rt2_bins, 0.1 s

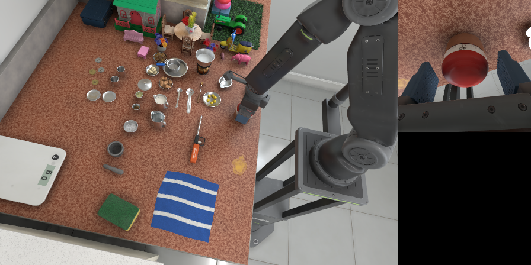R 231 -178 56, 0 0 -100, -25 -97 0, 86. Camera 384 296 741, -2 -45 -89, -98 -19 11

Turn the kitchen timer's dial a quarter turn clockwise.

0 128 128 141 128 128 128 20
